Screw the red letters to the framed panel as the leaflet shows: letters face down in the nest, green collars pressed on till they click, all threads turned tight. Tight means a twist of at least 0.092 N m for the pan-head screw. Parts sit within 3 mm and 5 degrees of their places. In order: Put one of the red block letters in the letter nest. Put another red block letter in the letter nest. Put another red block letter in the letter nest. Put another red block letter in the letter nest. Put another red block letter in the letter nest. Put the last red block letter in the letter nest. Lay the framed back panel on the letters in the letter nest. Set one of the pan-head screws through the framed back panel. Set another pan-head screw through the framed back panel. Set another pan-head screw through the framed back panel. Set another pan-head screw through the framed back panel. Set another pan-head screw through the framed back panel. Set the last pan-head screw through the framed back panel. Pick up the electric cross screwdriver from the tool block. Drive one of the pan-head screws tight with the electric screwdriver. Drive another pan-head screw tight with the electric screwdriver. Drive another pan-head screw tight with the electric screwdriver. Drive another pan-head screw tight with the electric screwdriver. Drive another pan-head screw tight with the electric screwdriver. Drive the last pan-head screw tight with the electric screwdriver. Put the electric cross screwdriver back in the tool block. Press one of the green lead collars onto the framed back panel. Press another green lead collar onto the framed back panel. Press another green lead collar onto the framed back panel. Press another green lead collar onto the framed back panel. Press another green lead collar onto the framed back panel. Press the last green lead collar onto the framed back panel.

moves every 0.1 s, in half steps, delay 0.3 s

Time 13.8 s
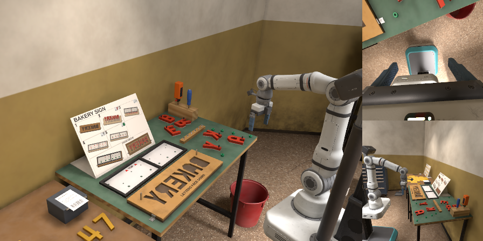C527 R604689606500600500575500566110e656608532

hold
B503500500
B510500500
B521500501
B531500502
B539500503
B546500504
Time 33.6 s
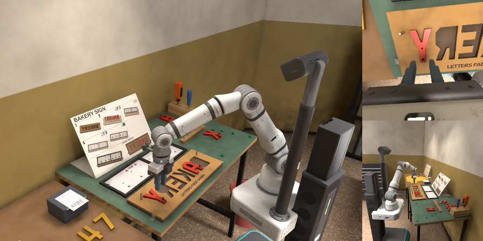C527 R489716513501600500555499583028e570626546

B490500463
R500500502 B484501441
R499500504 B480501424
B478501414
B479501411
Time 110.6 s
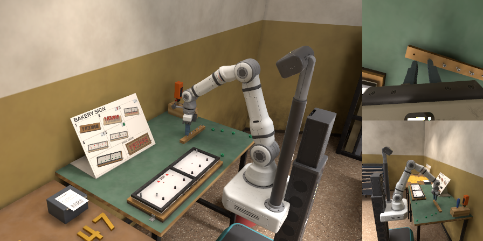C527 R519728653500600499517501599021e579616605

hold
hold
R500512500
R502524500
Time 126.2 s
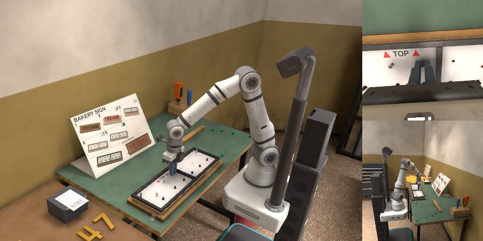C527 R501729553501600500555500584008e574615572

hold
hold
R500478502
R505456511
R511446541500496500503
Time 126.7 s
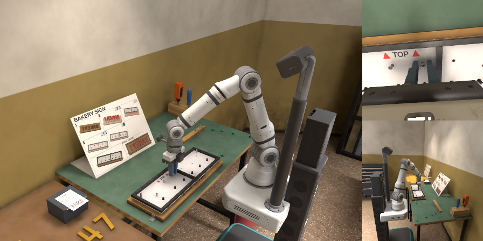C527 R501729553501600500555500584018e573615572

R519456576500492500500
R526478607500488500500
R532498624500488500500
R534510630500488500500
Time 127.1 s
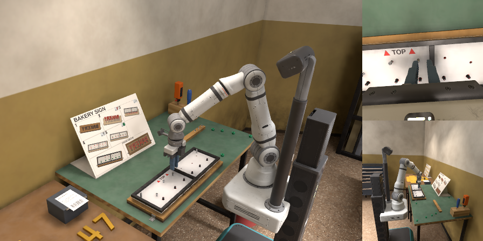C527 R503720561500600500552500585018e580612575

R534512632502486500500
R534512632502486500500
R534512632502486500500
R534512632502486500500
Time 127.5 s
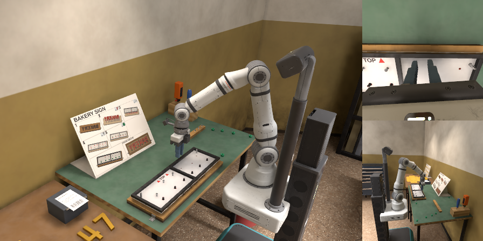C527 R510721589500600499543501590021e586610582

R534512632502486500500
R536514631502486500500
R535514634502488500500
R535512634502488500500
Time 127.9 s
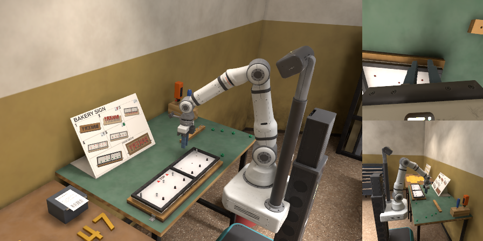C527 R516723612500600499536501593021e588610589

R535510634502486500500
R534512632502486500500
R534512630502486500500
R529512620502488500500
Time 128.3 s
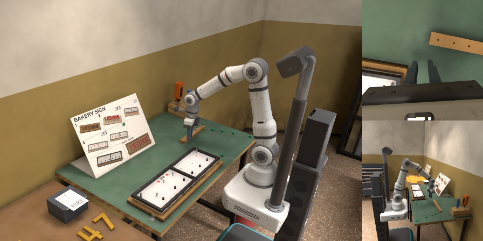C527 R522726639500600498527501596021e586612598

R526510607502490500500
R521506581502492500500
R515504556502494500500
R506502527
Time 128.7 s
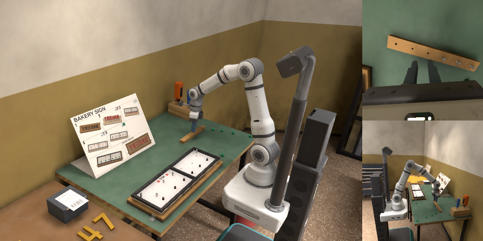C527 R528728662500600498519502598021e583616609

R502502510
hold
hold
R500510500502500500500
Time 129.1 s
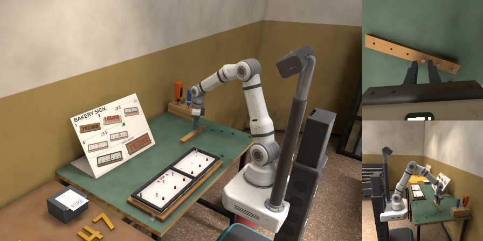C527 R530728670500600499517501599021e582617613

R500522500
R500526500
R500522500
R500512500
hold
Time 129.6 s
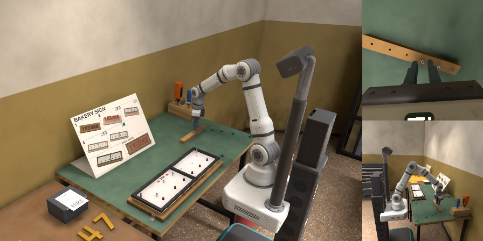C527 R530731670500600500516500599021e581618614

hold
R500500500500500500479
hold
hold
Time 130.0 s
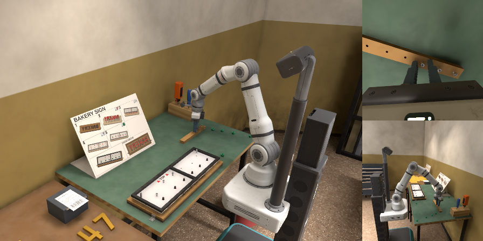C527 R530733670500600500517500599021e580618615

hold
hold
hold
R500476498
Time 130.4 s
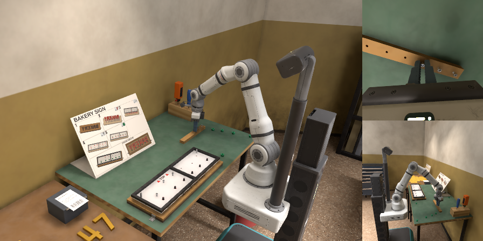C527 R530734670500600500517500599008e580618615

R498454492
R494434466500496500500
R488434437500492500500
R480450402500488500500
R477474380500486500500
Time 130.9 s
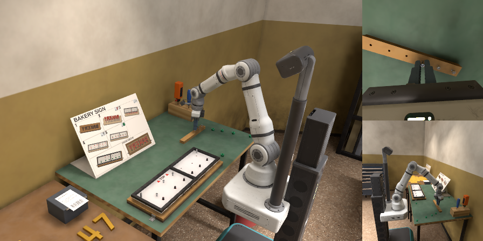C527 R530728669500600500516500599008e583616610

R475492370500484498500
R474494368498484500500
R474494367498484500500
R474494367498484500500
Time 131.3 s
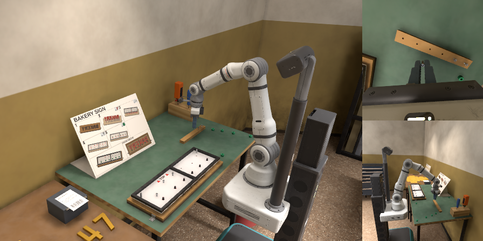C527 R526719649500600501508499600008e589611597

R472494367498484500500
R472494367498486500500
R474494367498486500500
R474494367498484498500
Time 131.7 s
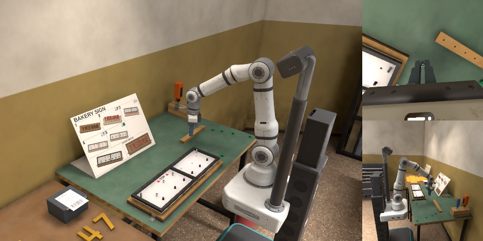C527 R520718619500600501496499600008e593609588

R474494367498484498500
R472494369498484500500
R475498372496484501500
R475504383496486501500
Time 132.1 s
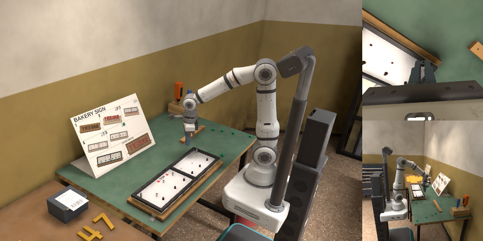C527 R516716596501600501486499599008e594609583

R481524416498490500500
R489544453
R496552482
R499544494
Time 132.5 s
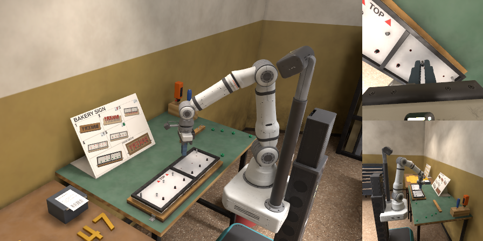C527 R511716571500600501477499597008e590610579

R500526500
hold
hold
hold
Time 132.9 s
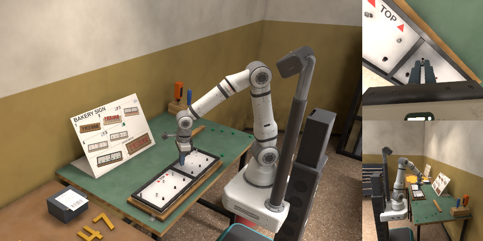C527 R511726567500600500475500597008e584611578

hold
R498504500
R498508500
R498510500
R500510500
R502508500
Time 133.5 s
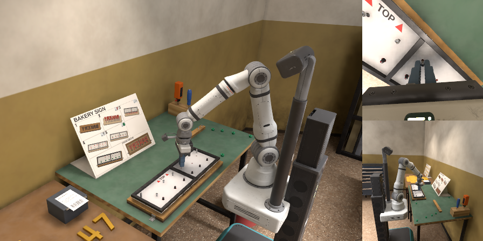C527 R510727568500600500476500597008e584611577

R500506500
R498504498
hold
R500502498
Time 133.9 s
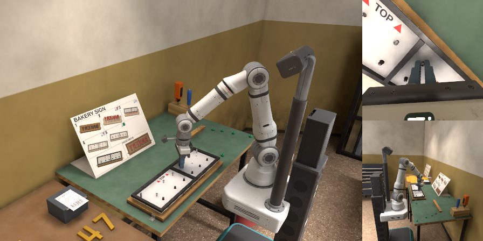C527 R511729568501600500476500597008e583612577

R500502500500506500500
R500502500500546500500
R500502500500588500500
R500502500500614500500
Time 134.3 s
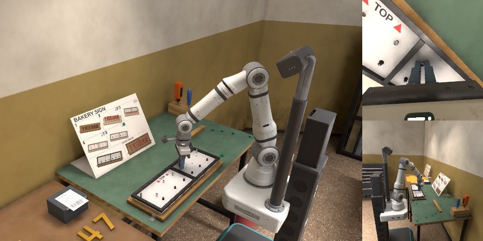C527 R510729568500600501477500597008e582612577

R500502500500612500500
R500502500500576500500
R500502500500532500510
hold
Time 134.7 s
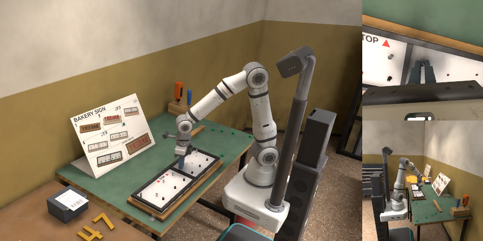C527 R510729568501600501542499591008e582612577

hold
hold
R500500500
hold
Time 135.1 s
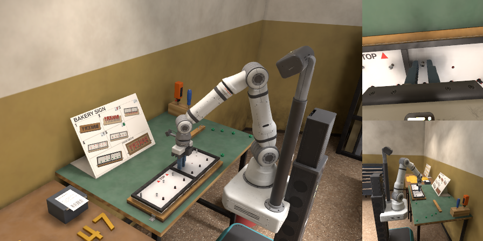C527 R510729568501600501554499584018e582612577

hold
R501476504500500500503
R503454514
R513446546498496500500
R521460585498490500500
R529484617500488500500
R532502630502486500500
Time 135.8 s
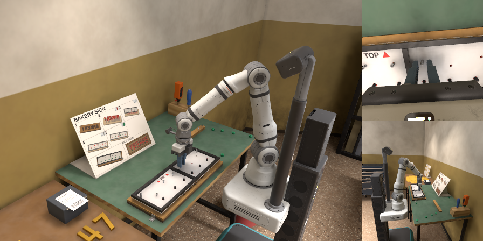C527 R511722571501600500554500584021e587610579

R533512636502486500500
R534514640502484500500
R534514640502484500500
R534514640502484500500
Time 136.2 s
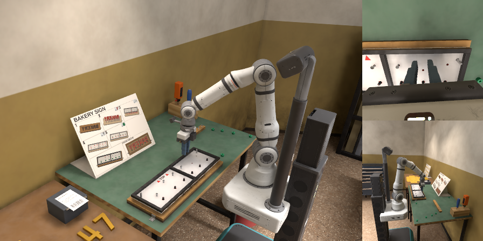C527 R516721592500600499547500588021e593609584

R534514640502486500500
R534514640502486500500
R532514638502484500500
R532514640502484500500
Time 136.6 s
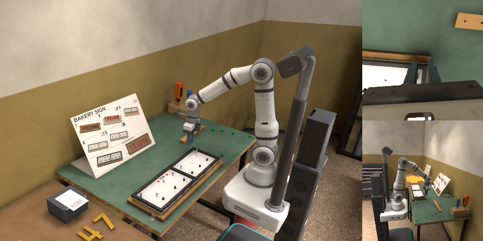C527 R523723620500600499537501593021e591610591

R534514640502484500500
R533514638502486500500
R531512628502486500500
R528512615502488500500
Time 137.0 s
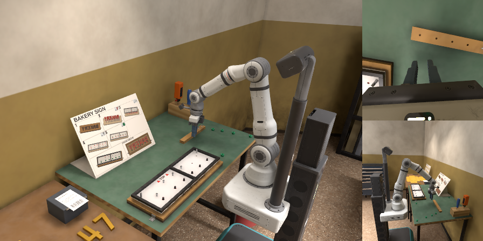C527 R529726648500600499527501596021e587613602

R520510588502490500500
R514506560502494500500
R507502529502496500500
R503502512
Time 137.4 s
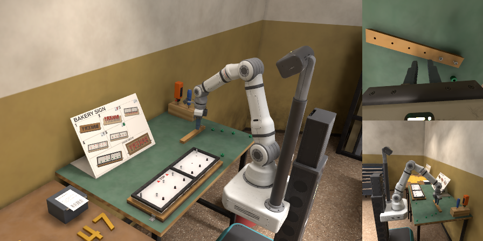C527 R535728674500600498518502598021e584617615

hold
hold
hold
R498508498
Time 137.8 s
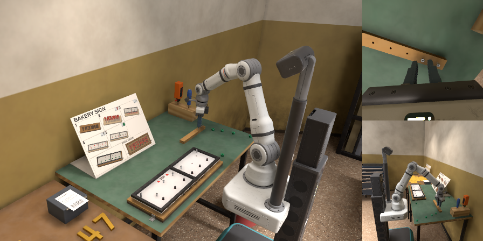C527 R536729678500600499516501599021e583618617

R496518499
R498524500
R500520500
hold
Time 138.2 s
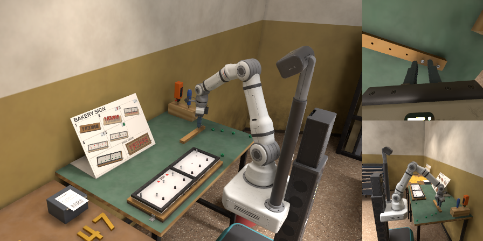C527 R536731678500600499516501599021e583619618

hold
hold
R500500500502500500479
hold
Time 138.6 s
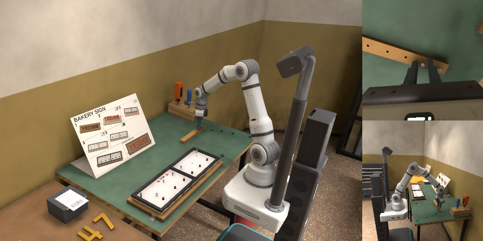C527 R536733678500600499516501599021e582619619

R500500500500500500500
hold
hold
hold
hold
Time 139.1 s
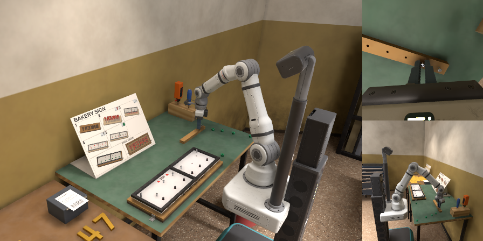C527 R536733678500600500516500599008e582619619

hold
R500476498
R498450490
R495430460500496500500
R491432426500490500500
R487452390500486500500
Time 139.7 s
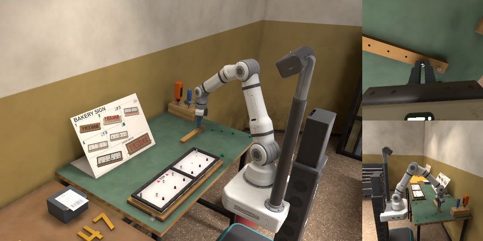C527 R535729678500600500516500599008e583618616

R482476369500484500500
R482492358498482498500
R482494356498482500500
R484492356498482500500
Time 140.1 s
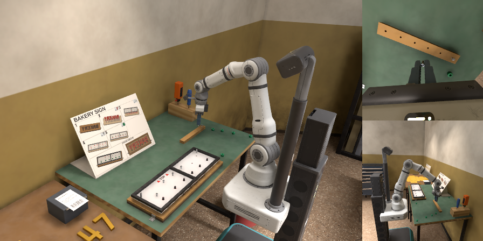C527 R533719655500600501506499600008e590612601

R482492356498482500500
R482492356498482498500
R482494358498484500500
R482494356498484500500
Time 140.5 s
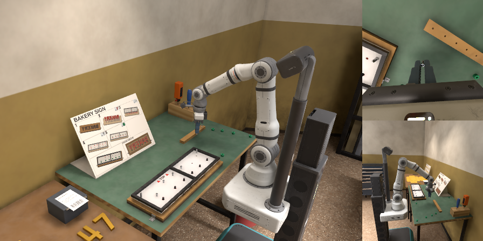C527 R530717629500600501495499600008e597609589

R482494356498482500500
R482494358498482498500
R482498369496484499500
R486520403496488501500
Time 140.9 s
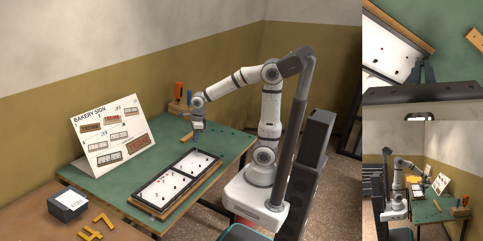C527 R526716597500600501482499598008e603608583

R491544441
R496552474498498500500
R498546492
R500526500
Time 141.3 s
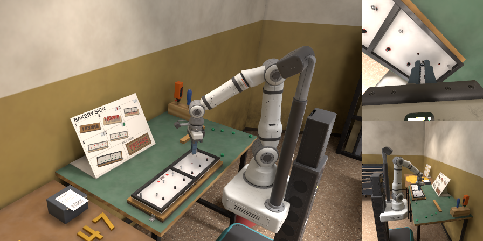C527 R524719581500600500475500597008e601608581

R500510500
hold
R500500500
hold
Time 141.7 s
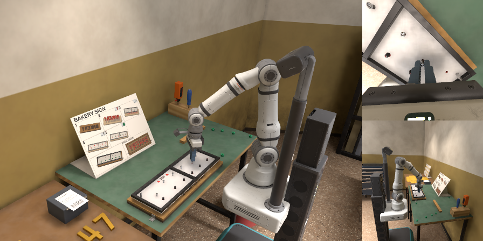C527 R524726580500600500475500597008e597608581

R500502500
R500506500
R500510500
R500512502
R500510502
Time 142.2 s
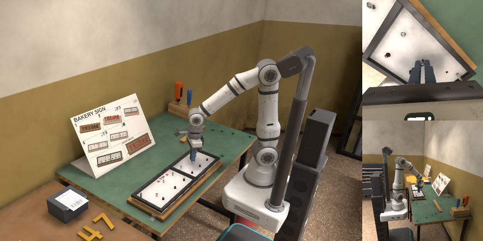C527 R524726580500600500475500597008e596609581

R500506500
R500504500
R500504500
R498504500
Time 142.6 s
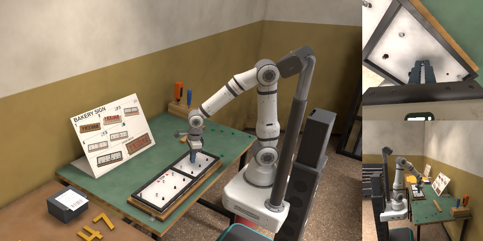C527 R524728580501600500475500597008e595609581

hold
R498504500500524500500
R500504500500568500500
R500504500500604500500
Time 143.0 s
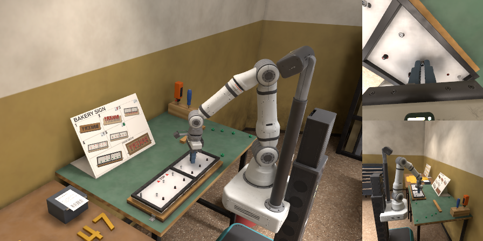C527 R524728580501600500475501597008e594609581

R500504500502618500500
R500504500500596500500
R500504500500552500500
R500504500500516500510
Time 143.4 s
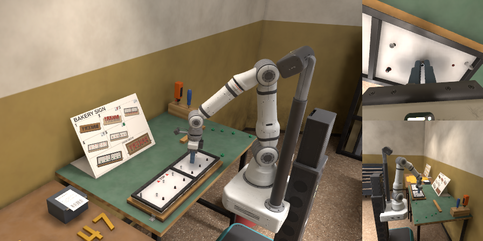C527 R524728580500600500534500594008e594609581

hold
hold
hold
hold
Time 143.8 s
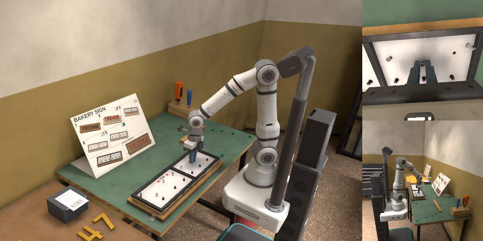C527 R524729580500600500554500584018e594609581

hold
R501476504
R501456512500500500503
R506446544500496500500
R514458579500492500500
R519480611500488500500
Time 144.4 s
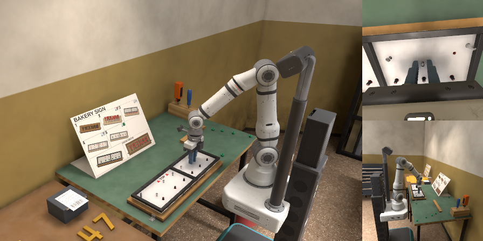C527 R524726580500600500554500584018e597608581

R523500626500486500500
R522512634502484500500
R523514636502484500500
R525514636502484500500
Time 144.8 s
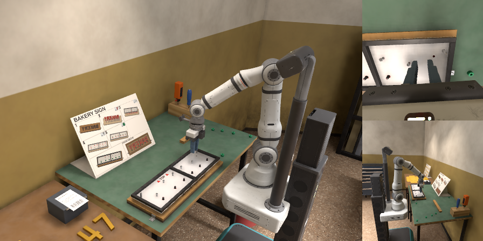C527 R527719597500600499549501587021e602608583

R525516638502484500500
R525514638502484500500
R525514638502486500500
R523514636502486500500
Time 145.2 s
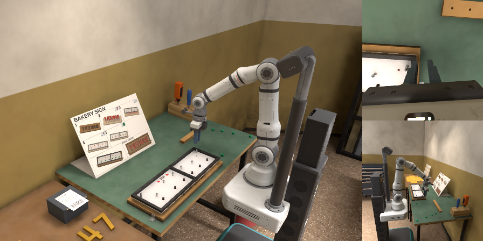C527 R531722624500600499539501592021e596609589

R523514636502484500500
R525514636502484500500
R525514636502484500500
R523512626502486500500
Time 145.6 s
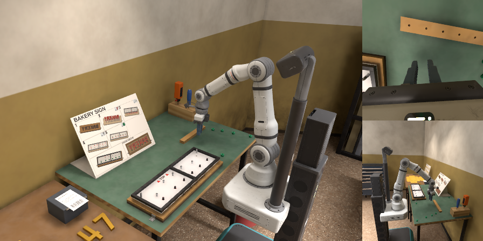C527 R535725651500600498530502595021e590612602

R519512609502488500500
R515508583502490500500
R511506557
R505504530
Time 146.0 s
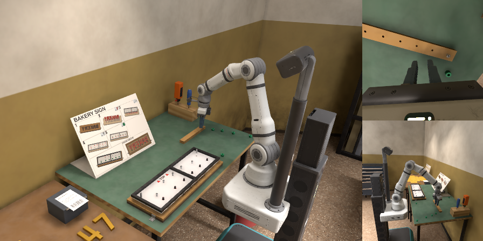C527 R540727677500600498520502598021e586617616

R502502510502498500500
hold
hold
hold
